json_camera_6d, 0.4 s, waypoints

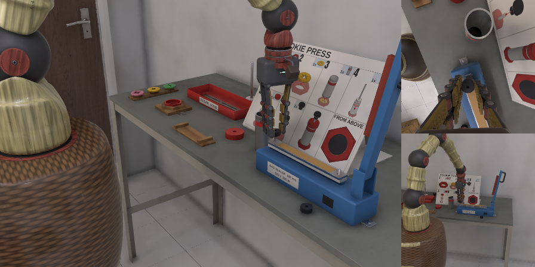R 190 -17 1122, 3 91 41, 95 -15 26, 25. Base. Camera 1385, -3 -91 -40
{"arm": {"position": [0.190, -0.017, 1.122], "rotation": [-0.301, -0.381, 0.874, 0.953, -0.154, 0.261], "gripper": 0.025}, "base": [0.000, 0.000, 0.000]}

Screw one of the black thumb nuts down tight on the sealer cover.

{"arm": {"position": [0.190, -0.013, 1.124], "rotation": [-0.301, -0.380, 0.875, 0.953, -0.153, 0.261], "gripper": 0.015}, "base": [0.000, 0.000, 0.000]}
